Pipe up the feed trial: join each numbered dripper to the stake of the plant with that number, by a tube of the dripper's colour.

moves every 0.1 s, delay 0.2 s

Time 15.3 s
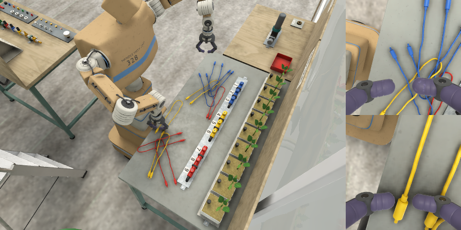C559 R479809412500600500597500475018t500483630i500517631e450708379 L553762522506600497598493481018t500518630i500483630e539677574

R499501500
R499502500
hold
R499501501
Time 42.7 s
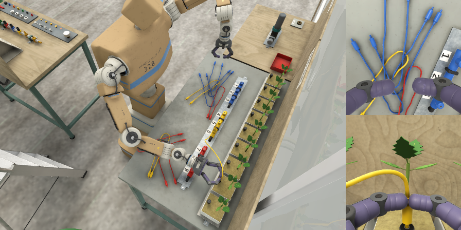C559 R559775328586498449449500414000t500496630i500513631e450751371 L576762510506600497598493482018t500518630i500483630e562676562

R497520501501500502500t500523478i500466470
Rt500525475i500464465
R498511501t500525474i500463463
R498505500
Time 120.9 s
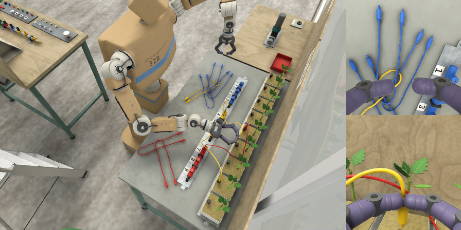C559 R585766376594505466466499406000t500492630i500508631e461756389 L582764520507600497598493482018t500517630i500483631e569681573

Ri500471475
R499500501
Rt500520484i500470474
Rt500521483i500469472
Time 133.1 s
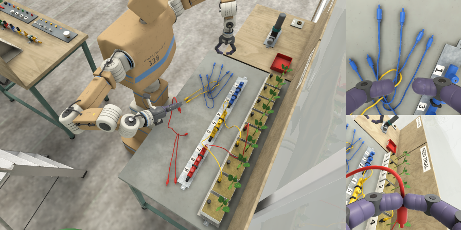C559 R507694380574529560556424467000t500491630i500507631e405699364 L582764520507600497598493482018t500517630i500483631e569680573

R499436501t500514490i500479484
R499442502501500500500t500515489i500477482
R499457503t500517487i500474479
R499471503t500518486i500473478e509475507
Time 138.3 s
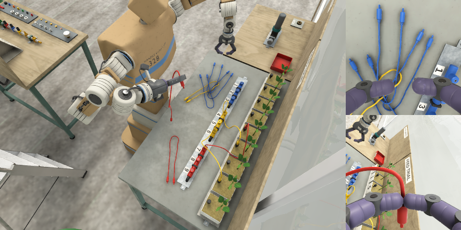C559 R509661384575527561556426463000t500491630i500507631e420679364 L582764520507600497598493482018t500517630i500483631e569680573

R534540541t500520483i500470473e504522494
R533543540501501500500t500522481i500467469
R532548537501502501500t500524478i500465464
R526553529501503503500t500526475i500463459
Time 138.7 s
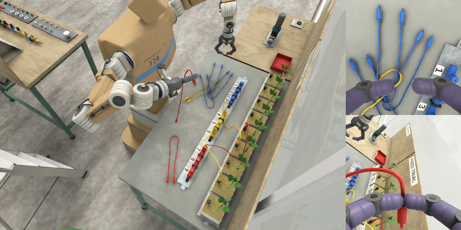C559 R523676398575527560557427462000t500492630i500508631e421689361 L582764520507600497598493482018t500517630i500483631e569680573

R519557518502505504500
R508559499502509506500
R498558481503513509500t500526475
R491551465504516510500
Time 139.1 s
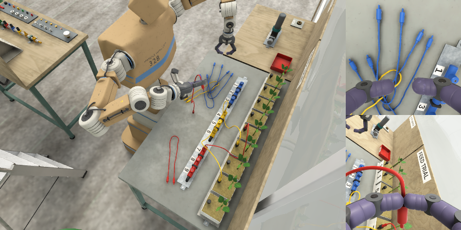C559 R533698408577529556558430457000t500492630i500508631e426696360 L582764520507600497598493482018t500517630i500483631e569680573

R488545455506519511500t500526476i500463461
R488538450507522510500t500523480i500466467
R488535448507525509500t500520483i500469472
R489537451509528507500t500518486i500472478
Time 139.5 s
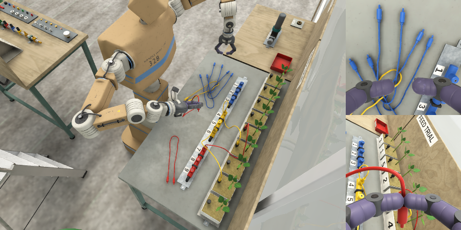C559 R530719392584537539554442439000t500492630i500508632e417702361 L582764520507600497598493482018t500517630i500483631e569680573

R489540455510530505500t500517487i500473479
R491545460512532501500t500520484i500470474
R492548466513533496500t500522481i500467470
R493553469514534491500t500524478i500465465
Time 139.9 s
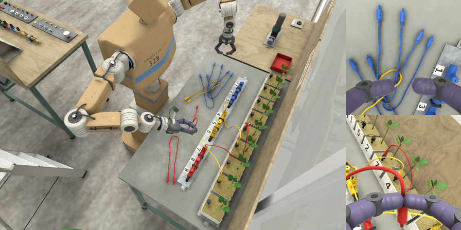C559 R526736371590542510530456415000t500492631i500508632e407704363 L582764520507600497598493482018t500517630i500483631e569680573

R494554473514533487500t500526475i500463460
R496556474514531483500t500527474i500462458e531537494
R497555475512528480500e543548496
R502553475509523477500e550561504
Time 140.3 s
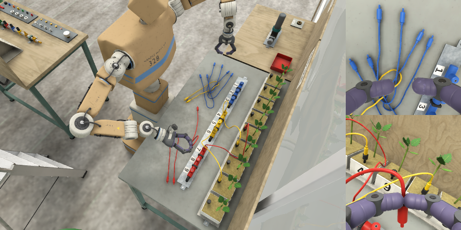C559 R524757358591532475483474405000t500492631i500508632e407711364 L582764520507600497598493482018t500517630i500483631e569680573

R507549477506518476500
R510537483502512480500
R511521490500507487500
R508508496499503493500
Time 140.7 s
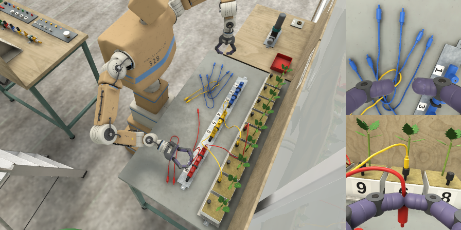C559 R525778346587510452452497412000t500493631i500508632e424732365 L582764520507600497598493482018t500517630i500483631e569680573

hold
Rt500524478i500464464
Rt500521481i500467470
Rt500518485i500471476
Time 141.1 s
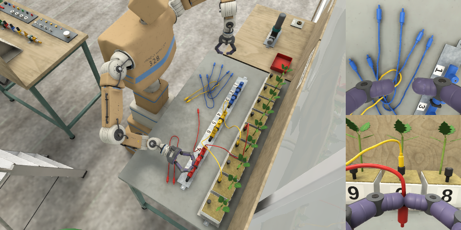C559 R527782344586502449449501414000t500493631i500508632e431743370 L582764520507600497598493482018t500517630i500483631e569680573

Rt500515488i500475481
R500498500t500515489i500476482
R500498499
hold
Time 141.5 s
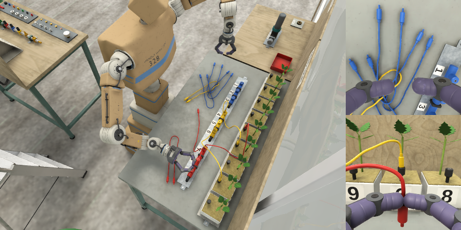C559 R528782344586502449448500414000t500492631i500508632e431743370 L582764520507600497598493482018t500517630i500483631e569680573

R500498500
hold
hold
hold
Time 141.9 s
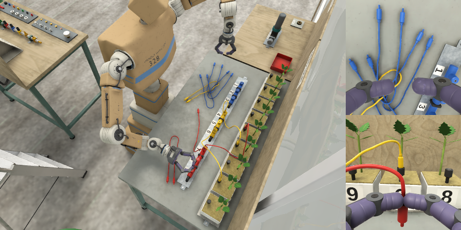C559 R528782344586502448448500414000t500492631i500508632e431743370 L582764520507600497598493482018t500517630i500483631e569680573

R496504503
R493510505
R494512505
R497510503
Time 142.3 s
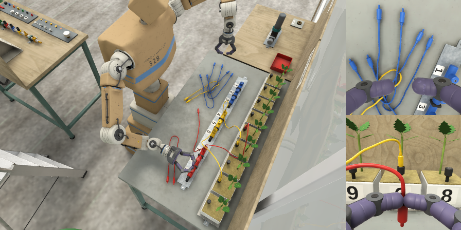C559 R527783344586502449448500414000t500492631i500508632e431743370 L582764520507600497598493482018t500517630i500483631e569680573

R500507501
R500504500
R501502500
R501502500
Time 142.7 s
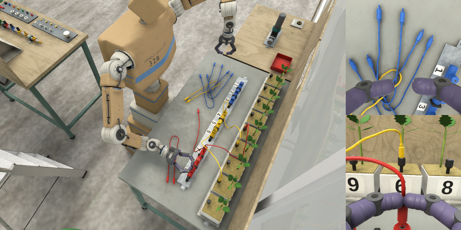C559 R526787345586502449449500414000t500492631i500508632e432746372 L582764520507600497598493482018t500517630i500483631e569680573

R500502500
R498503501t500516487i500474480
R497505502t500515488i500476482
R496507503t500518486i500473478
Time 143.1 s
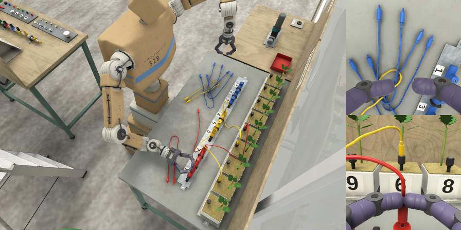C559 R527789345586502448448500414000t500492631i500508632e432747373 L582764520507600497598493482018t500517630i500483631e569680573

R496511503t500520483i500469473
R495515503t500522480i500467468
Rt500525477i500464463
Rt500526474i500462458
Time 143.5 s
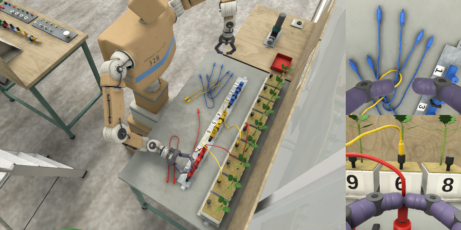C559 R526790345586500448448501414000t500492631i500508633e433749374 L582764521507600497598493482018t500517630i500483631e569680573

R498505501t500527473i500461456
R499501501i500461455
R499498501
R499496500
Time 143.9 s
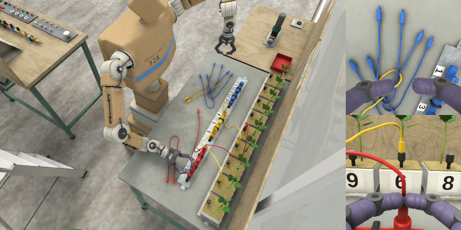C559 R526791345586501448448501414000t500492631i500508633e433750375 L582764521507600497598493482018t500517630i500483631e569680573

R499495500
Rt500526476i500463461
Rt500524479i500465465
Rt500526475i500463460
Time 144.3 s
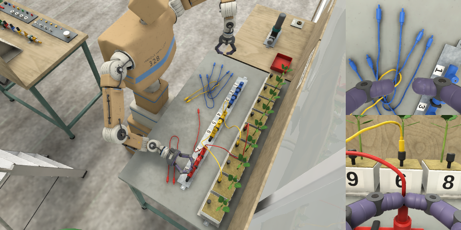C559 R527791345586503449449500414000t500492631i500508633e432748374 L582764520507600497598493482018t500517630i500483631e569680573

R499496501t500528472i500461455
R499499501
R498502502
R498503502
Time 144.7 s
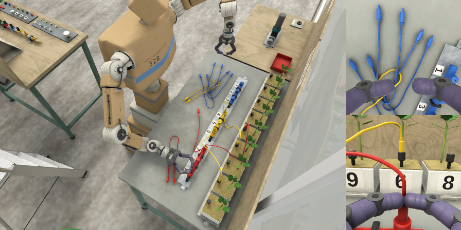C559 R527791345586502449449501414000t500493631i500508633e432748374 L582764520507600497598493482018t500517630i500483631e569680573

hold
R499500501
R499498501
R499497501
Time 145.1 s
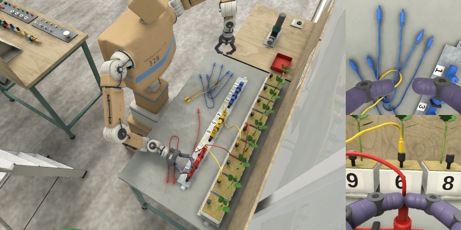C559 R527791345586501448448501414000t500493632i500508633e433749375 L582764520507600497598493482018t500517630i500483631e569680573

Rt500526476i500462460
Rt500524478i500464464
Rt500526475i500462459
Rt500526474i500462457 L499499501500501500500
R499498501t500519482i500469470 L498500502500506500500
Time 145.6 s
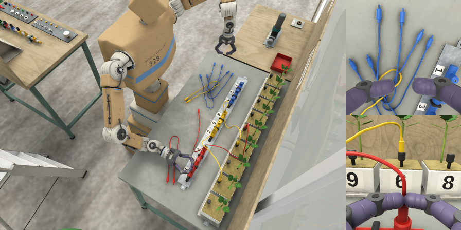C559 R527791345586502448448500414000t500493632i500508633e432749374 L582764520507600497598493482018t500517630i500483631e569680573

Rt500504493i500489489 L496503503501515500500e499495498
Rt500491498i500507497 L492506505502529500500e499496499
R497498502t500490499i500510498 L490509506503541499500e500499500
R492497505500500502500t500490500i500511499 L488512507503551500500e501503501
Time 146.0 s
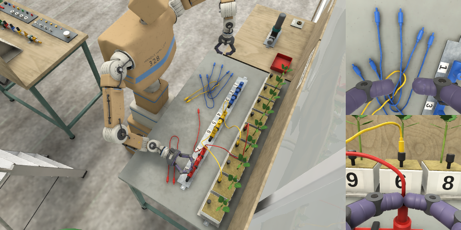C559 R527791345586502448448500414000t500491630i500508632e432749374 L581765521506600497595493468018t500517630i500483631e569680573

R484495508501498504500t500495501i500507501 L487513507503555500500
R472486508504494508500t500499500i500502500 L486513507503557500500
R462475507504488513500t500501500 L486512507503557500500
R460466507496481522500 L486512508502558501500
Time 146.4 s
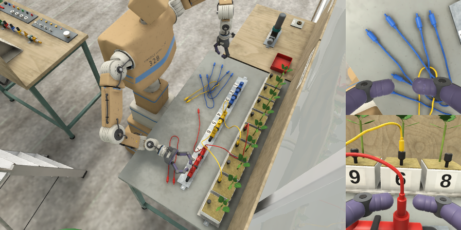C559 R522789347586506450450500413020t500481630i500518630e429747373 L577770523504600498550496414018t500517630i500483631e569680574

R466465508484475528500 L487513508502558501500
R476469511473472529500 L487513508502558501500
R485475513467470527500 L488513507501556501500
R491478514463468525500 L488512507501554501500
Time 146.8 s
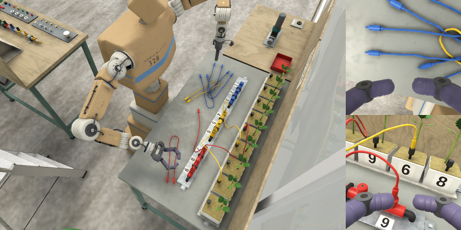C559 R508778350591530471477477405019t500482630i500518630e408720365 L571776526502600499472500404018t500517630i500483631e570683575

R493480514461466523500 L489511507501550501500e501503499
R494483514461466520500 L491507506500536501500
R495485514461464518500 L495504504500524500500
R496487514462464517500 L497501502500511500500
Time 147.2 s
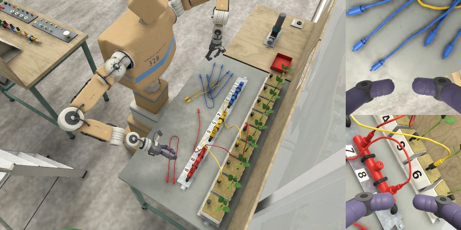C559 R505770356586550490530433432019t500482630i500518630e397706368 L566781528500600500415500448018t500517630i500483631e570686575

R497489515462463517500 L499500501500504500500
R498490515464462517500
R498491514465462517500
R498493514465459517500
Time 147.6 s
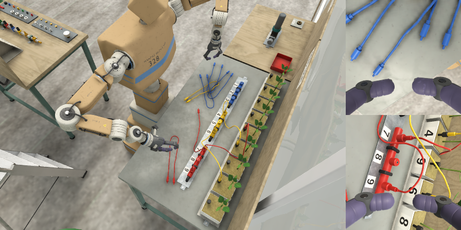C559 R503766362575566500566425499019t500482630i500518630e396704369 L566782529500600500408500461018t500517630i500483631e570687575

R498494515467458516500
R499495515470457516500e541503484 L499499501
R499495515472456517500e545498486
R499496515474455517500e549494488
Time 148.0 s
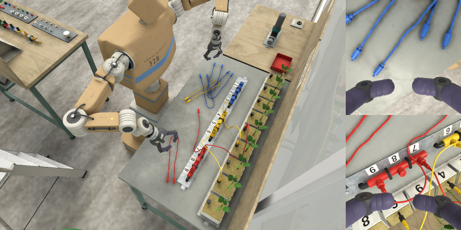C559 R501764367557582503559456568019t500482630i500518630e405706364 L566782529500600500408500461018t500517630i500483631e570687575

R499497515477454518500e550484491
R499498515479452519500e552474495
R498497515482451519500e551465501
R498498514486454518500e547463506
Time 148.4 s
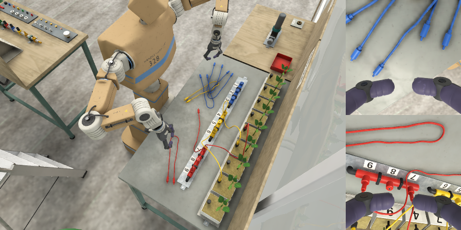C559 R500764373535594502508495600019t500482630i500518630e423703360 L566782529500600500408500461018t500517630i500483631e571686575

R498499512489459517500e542465509
R498499509492468513500e534473510
R499499506496480508500e521482508
R499499504499490504500e512490505
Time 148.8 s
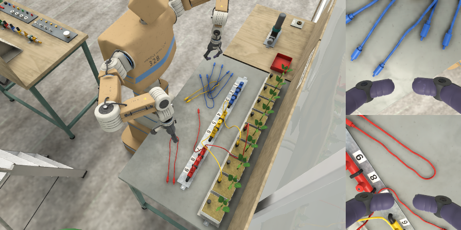C559 R499764377511599497447508585019t500482630i500518630e441689361 L566782529500600500408500461018t500517630i500483631e570686575

hold
R498499501500500500500
R499499500
hold
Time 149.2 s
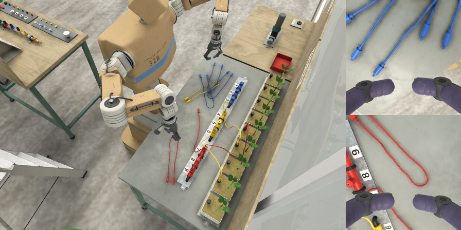C559 R499763379506600497436506577019t500482630i500518630e446683363 L566782529500600500408500461018t500517630i500483631e570686575

hold
L499499501
L500499502
hold
hold
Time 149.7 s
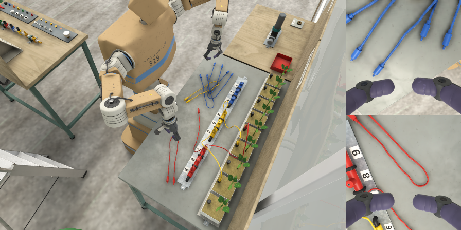C559 R499763378506600496436507577019t500482630i500518630e446684363 L566782529500600500408500460018t500517630i500483631e570686575

hold
hold
B501493493
B503481482
B505467469
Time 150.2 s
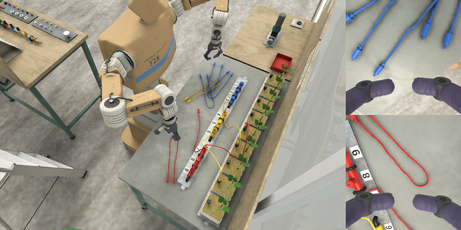C559 R499763378506600496436507577019t500482630i500518630e446684363 L566782529500600500408500460018t500517630i500483631e570687576

R496501495 B507456458
B508445448
B508439442
B508434438
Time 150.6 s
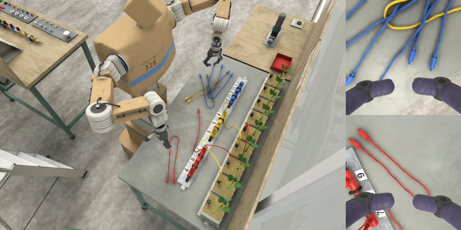C559 R485763365506600496443507582019t500482630i500518630e431684354 L564782510500600500405500468018t500517630i500483631e572686555

B508436439
B507440442
B507446448
B506455458
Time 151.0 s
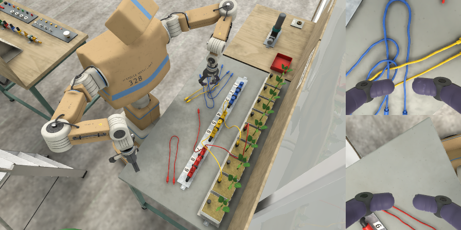C559 R456764342505600495455507589019t500482630i500518630e397684338 L555782474500600500402500482018t500517630i500483631e570686513

B505469470
B502482482
hold
hold
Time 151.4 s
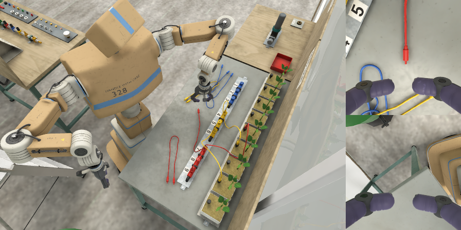C559 R426764325505600495468506595019t500482630i500518630e370683330 L542782442500600501400500496018t500517630i500483631e563687483

hold
hold
hold
hold
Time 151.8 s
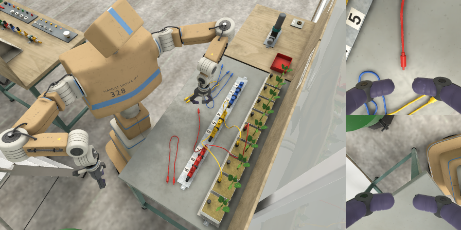C559 R423763325504600494470507595019t500482630i500518630e368683330 L541782439500600500400500498018t500517630i500483631e563687480

hold
hold
hold
hold
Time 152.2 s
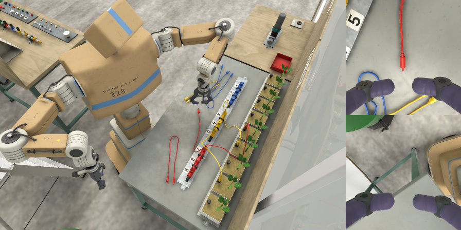C559 R422764324504600495470507595019t500482630i500518630e368684330 L541782439500600500400500498018t500517630i500483631e563686480

L499506501
L499516501
L500529501e504525492
L500540500e504534490
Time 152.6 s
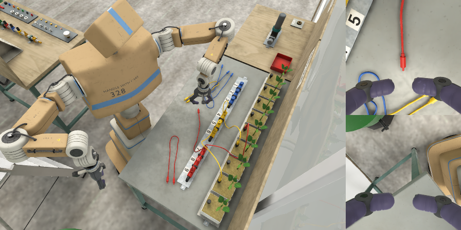C559 R422763324504600494470507595019t500482630i500518630e368684330 L541783439500600500400500498018t500517630i500483631e563687480

L500546500499501500500e503538491
Re502499500 L500544501e502536494
L500535501e500528496
L500524501
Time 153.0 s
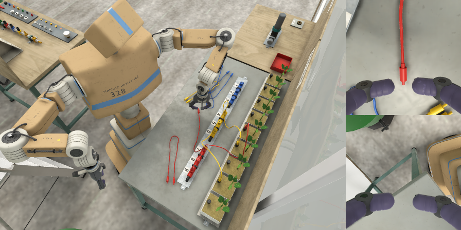C559 R422764324504600494470507595019t500482630i500518630e368684330 L541798438500600501400500498018t500517630i500483631e564699476

L499514501
L499508501
L499503501
hold
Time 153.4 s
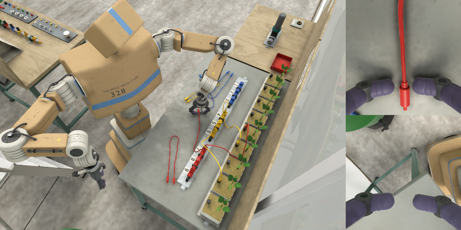C559 R422763324504600494470507595019t500482630i500518630e368683330 L541810439500600500400500499018t500517630i500483631e564707475

hold
L500500502t500497501i500504501
hold
L500501503i500504501
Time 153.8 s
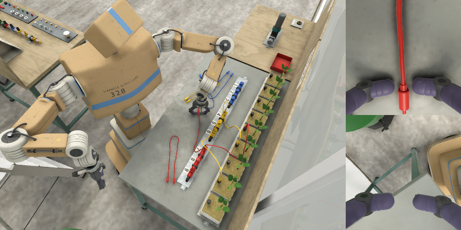C559 R422763324504600494470507595019t500482630i500518630e368683330 L541811439500600500400500499017t500517630i500483630e564708475

Lt500497500i500505500
Lt500497500
Li500504501
Lt500497501i500504501
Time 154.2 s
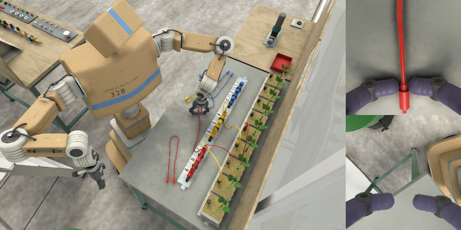C559 R422764324504600494470507595019t500482630i500518630e368683330 L541811439500600499400500499008t500513629i500489630e564708476

L499500502t500497498i500506497
Lt500487491i500521485
Lt500477481i500532469
Lt500476479i500534465
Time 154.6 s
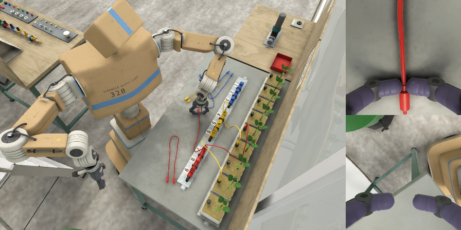C559 R422764324504600494470507595019t500482630i500518630e368683330 L541811439500600499400500499002t500511629i500492630e564708476

Lt500476481i500534467
hold
Lt500478483i500533469
L500499501
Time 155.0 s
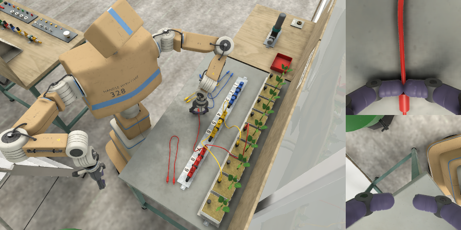C559 R422763324504600494470507595019t500482630i500518630e368683330 L541811439500600500400500499000t500508627i500493628e564708476

L500497501t500478482i500534467
L500490500500498500500
L500482498499494500500t500479484i500533471
L501470493495481500500t500481486i500531474
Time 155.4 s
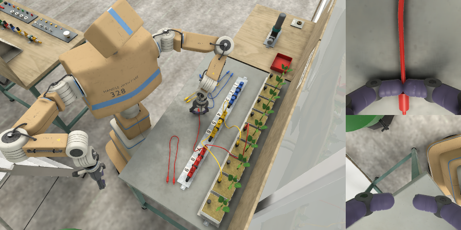C559 R422764324504600494470507595019t500482630i500518630e368683330 L541810439500600500400500498000t500508628i500493629e564708476

L504463488491467501500t500483487i500529477
L506461483488456503500t500483488i500527479
L506465481487450506500t500482487i500528477
L507469479487447509500
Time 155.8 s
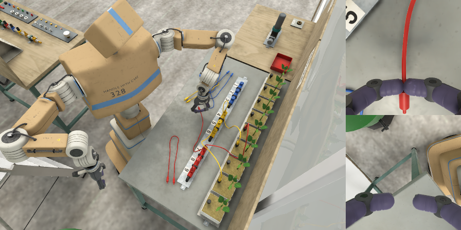C559 R422763324504600494470507595019t500482630i500518630e368683330 L543798435500600491406497466000t500508629i500493630e565703481

L507473479486448511500t500481485i500529475e498493517
L507474479486447514500
L506476479485448516500t500480484i500530473
L506477479485449519500
